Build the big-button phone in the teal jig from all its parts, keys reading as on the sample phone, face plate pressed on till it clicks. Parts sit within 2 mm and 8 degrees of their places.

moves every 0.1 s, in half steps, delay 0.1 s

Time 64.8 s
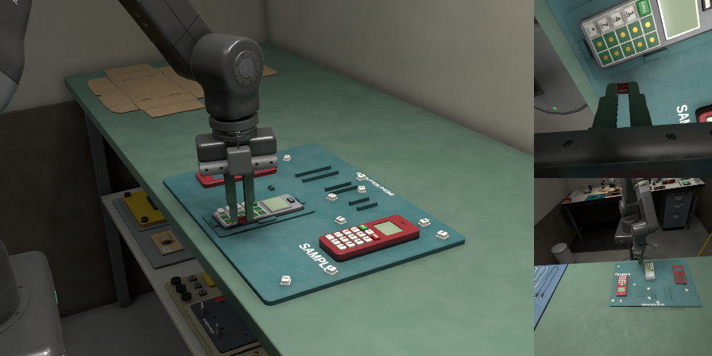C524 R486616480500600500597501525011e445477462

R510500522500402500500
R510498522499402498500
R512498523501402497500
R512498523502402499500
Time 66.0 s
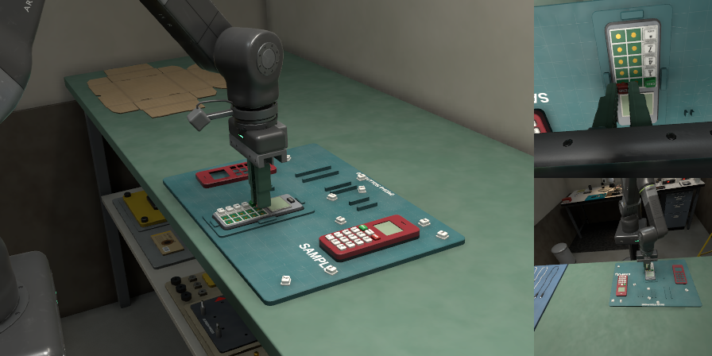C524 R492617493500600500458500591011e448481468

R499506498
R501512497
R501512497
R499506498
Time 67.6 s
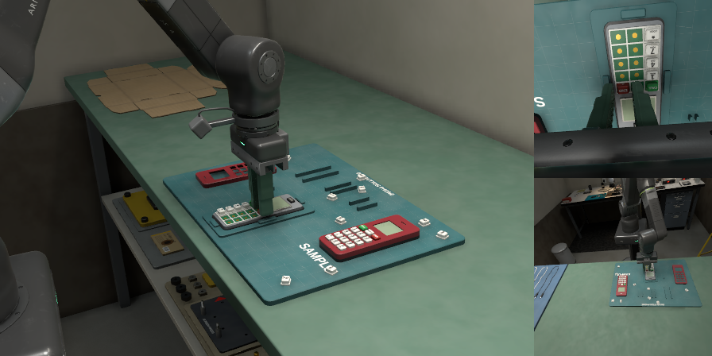C524 R493620492500600500458500591019e449483470

R497498499
R497488499
R501480497500502500500
R513484493500514500500
R526494489500534500500
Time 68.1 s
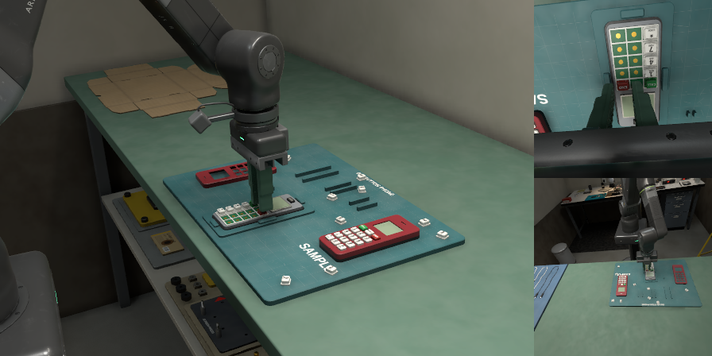C524 R493618492500600500460500591019e448482469

R548500481502562499500
R567498474502584499500
R576498469500596500500
R576498469500598500500
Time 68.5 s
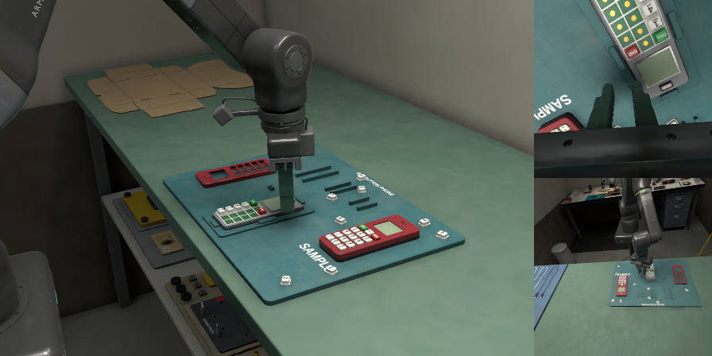C524 R504618488500600500508500600019e454483466

R576498469500598500500
R577500471499598498500
R577500471497598499500
R577498471500598500500
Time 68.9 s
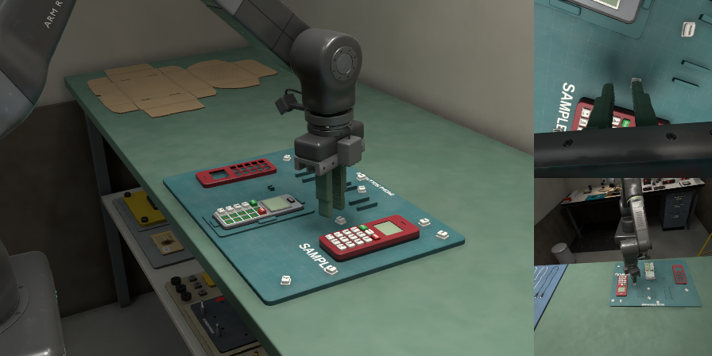C524 R521618482500600500572500569019e463488463

R577498471500598500500
R577500471500598500500
R577498471499598498500
R575498471499598498500
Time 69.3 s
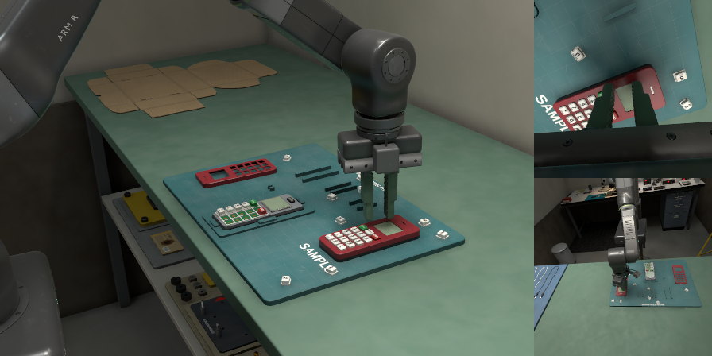C524 R538618476499600500600501504019e472494459

R575500471500598500500
R573504472500594500500
R558506477500574500500
R535508485499548498500
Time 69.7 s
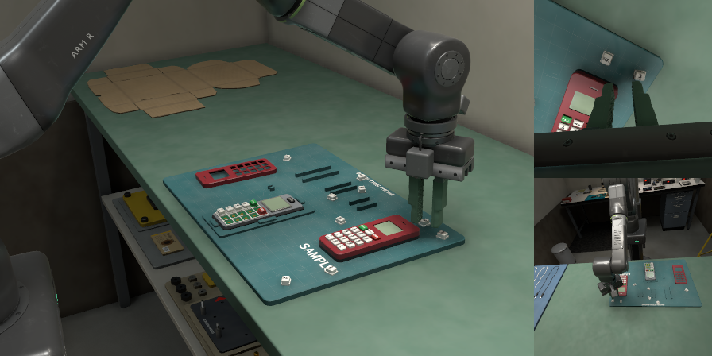C524 R554619470499600500579500439019e481502456

R514516493499524498500
R504520499
R500516500
hold
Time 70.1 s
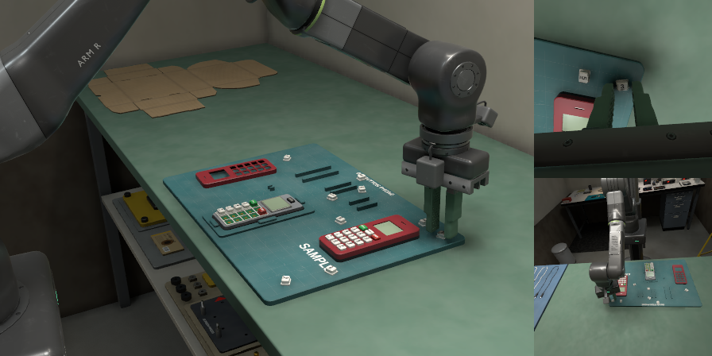C524 R557622469500600500568500427019e485506455

hold
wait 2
R497498499502500499490
hold
R497498499500500500500
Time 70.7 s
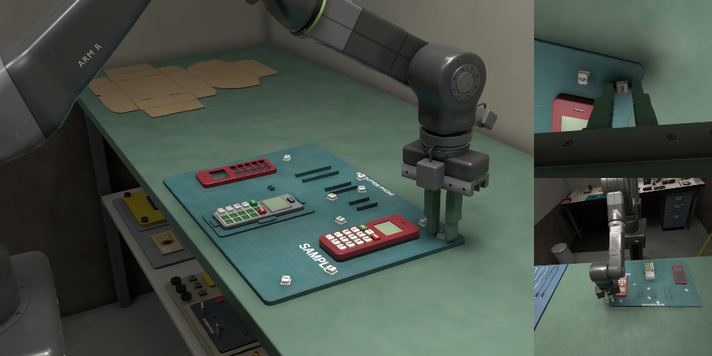C524 R557622469500600500569500427019e485507455

hold
hold
hold
R498496501
R498482501
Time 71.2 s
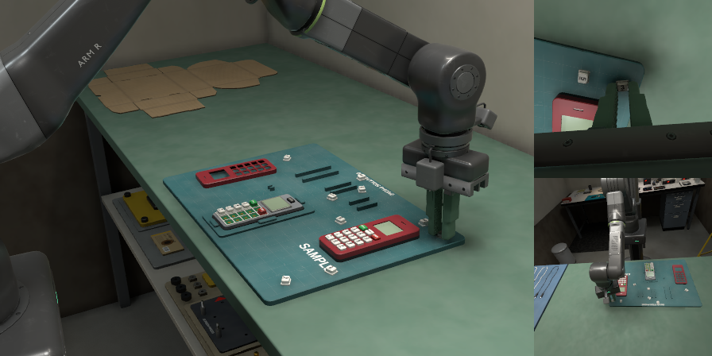C524 R557622469500600500569500427011e485506455

R496468499
R480470505500502500500
R460484512500506500500
R430490523500510500500
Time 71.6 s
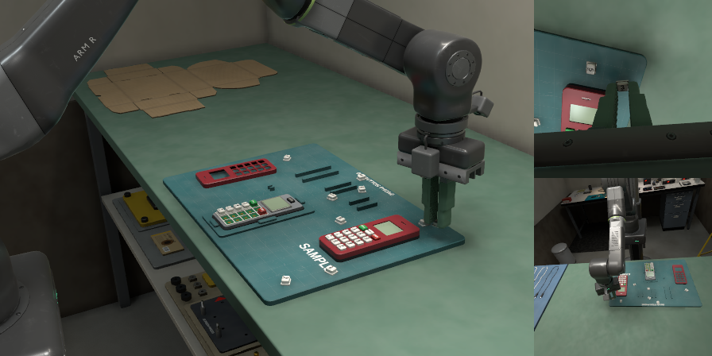C524 R555617470500600500568500427011e483503455

R402492528500512500500
R387494534500514500500
R385498534500516500500
R387500536500516500500
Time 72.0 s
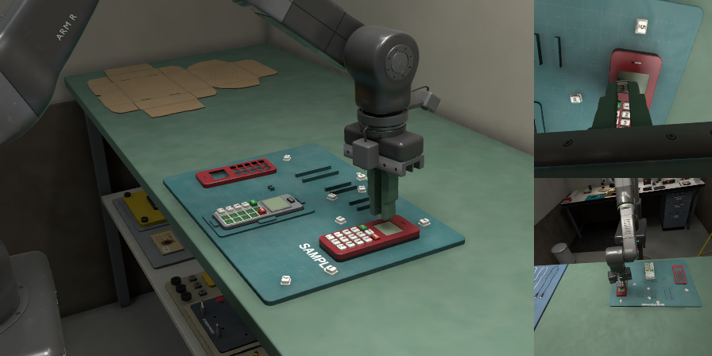C524 R534616476500600500560500420011e472493458

R389500535500514500500
R389498533501514502500
R387498534501516502500
R387500534501516502500
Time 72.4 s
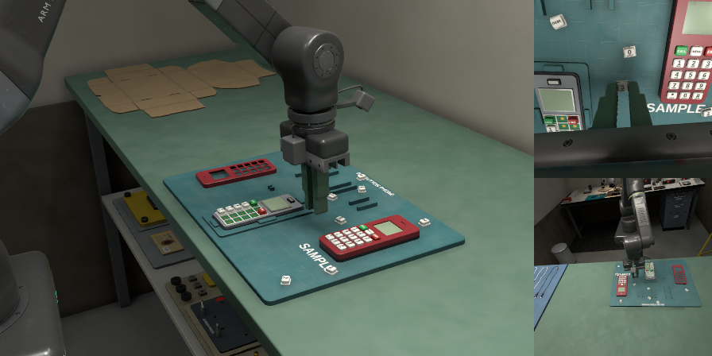C524 R510617484500600500551500414011e459485463

R392500532500514500500
R418502525500510500500
R446502515501508502500
R475502507
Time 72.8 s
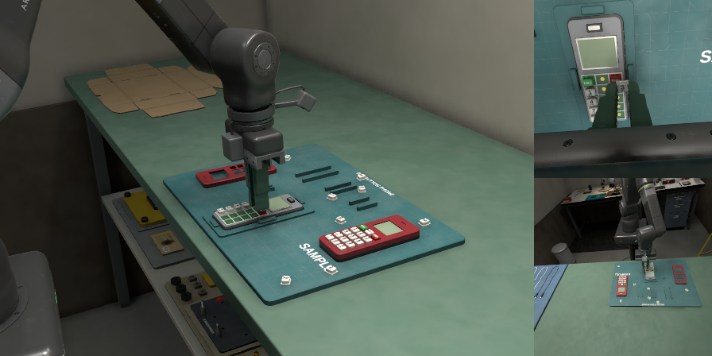C524 R490617490501600499543499410011e447480467

hold
hold
hold
R499506496
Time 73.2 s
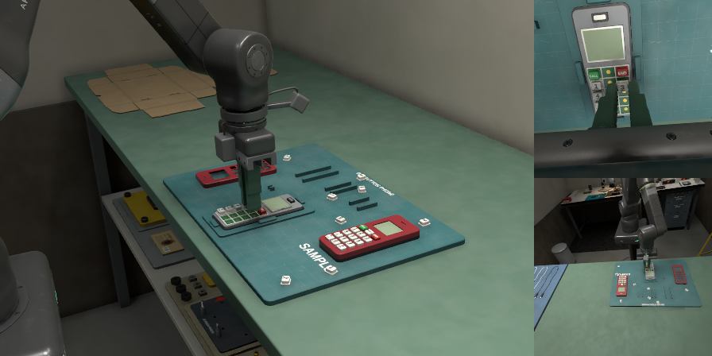C524 R489617491500600500542500409011e446480468

R499514496
R499512498
R497506499
R497504499
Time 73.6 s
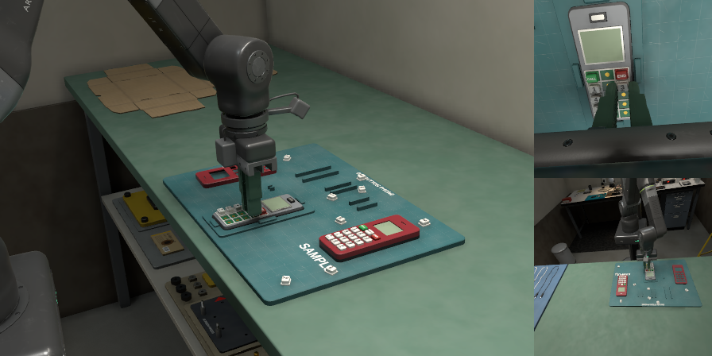C524 R489620491500600500542500409011e447481469

hold
R499502498
hold
hold
R499500498500500500508
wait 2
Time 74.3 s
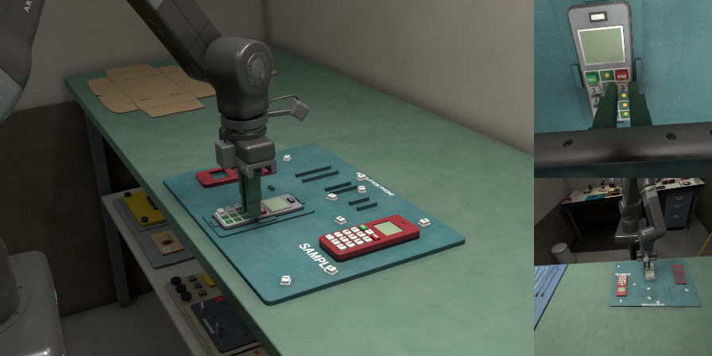C524 R488620491500600500542500409011e447482469

hold
hold
hold
R499492498
R499482498
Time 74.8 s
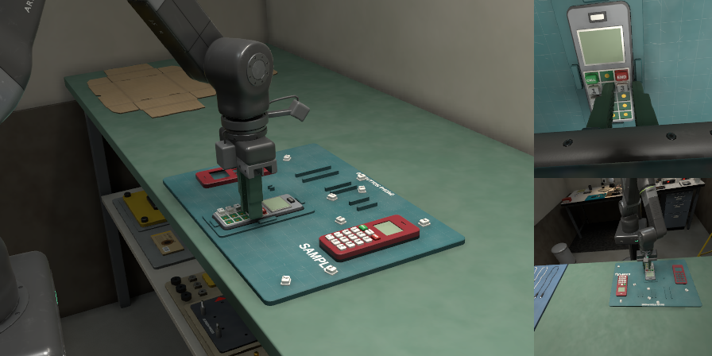C524 R488620491499600500542500409019e447482469

R509482501502502499500
R525490510500506500500
R555498525500514500500
R589500541500524500500
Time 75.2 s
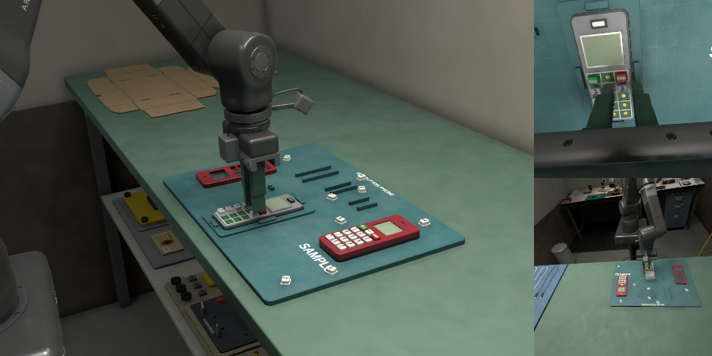C524 R491618492500600500540500408019e447481468

R610498548500528500500
R615498550499530498500
R616500552501530497500
R616502552502530499500
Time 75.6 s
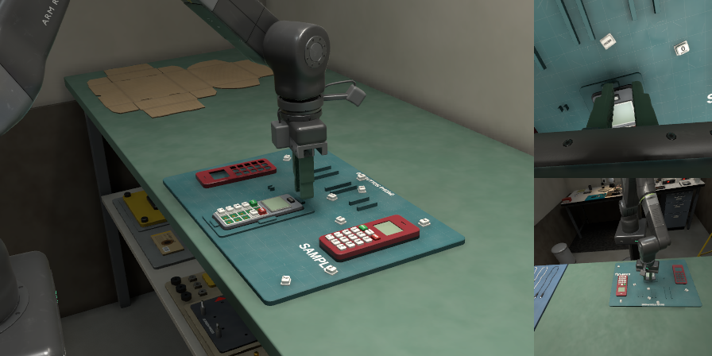C524 R513618502500600499522500402019e458490472

R600504543500526500500
R570508530499518498500
R538512518501510497500
R515518507
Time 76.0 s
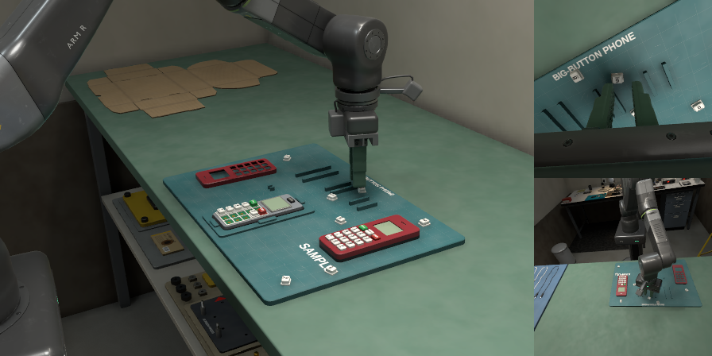C524 R533619511499600499503499400019e469503477

R504518501
hold
hold
hold
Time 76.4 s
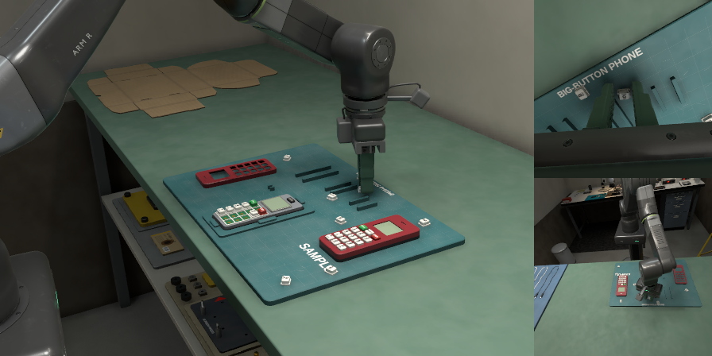C524 R536623512500600500501500400019e471507478

hold
R497498499500500500490
hold
hold
hold
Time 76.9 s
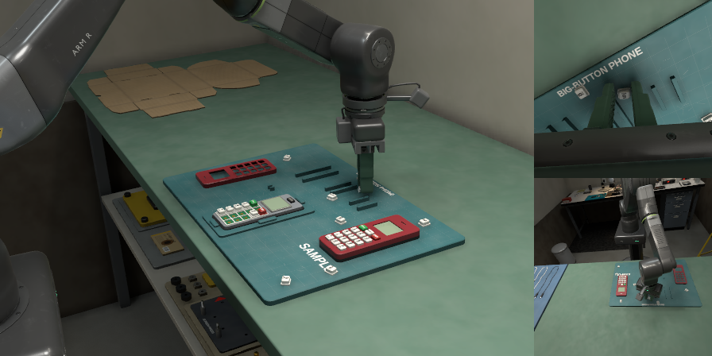C524 R535623512500600500502500400011e471506478

R499492498
R499482498500500500497
R494474496500492500507
R487476492500478500500
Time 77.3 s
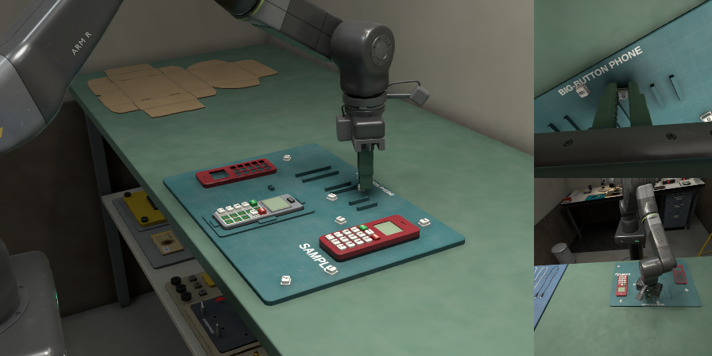C524 R535621512500600500502500400011e470506478

R476480487500454500500
R462484482500424500500
R452490477500408500500
R449496476500402500500
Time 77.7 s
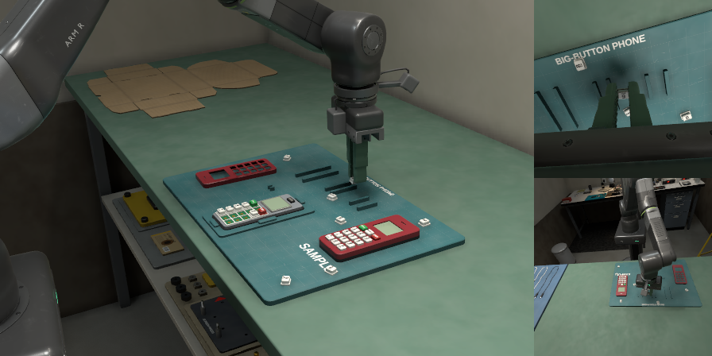C524 R531617510500600500535500406011e467500476

R451498475500402500500
R452498477500402500500
R450498478500400500500
R449498476500400500500
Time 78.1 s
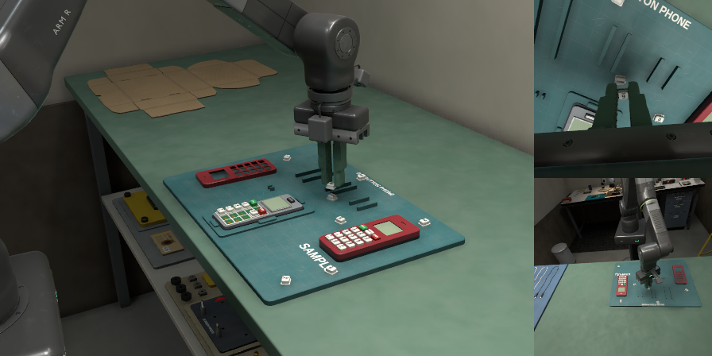C524 R520617505500600500588500452011e461493473

R451498475500402500500
R451498475500402500500
R450500478500402500500
R450498478500400500500
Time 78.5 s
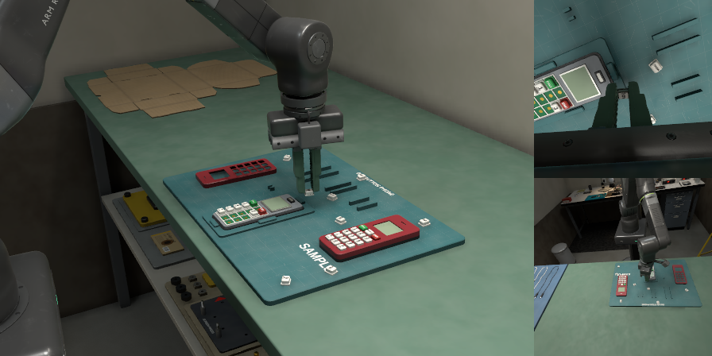C524 R510617500500600500597500523011e456488471

R451498475498400501500
R451498475500402500500
R452500477500402500500
R452498477500402500500
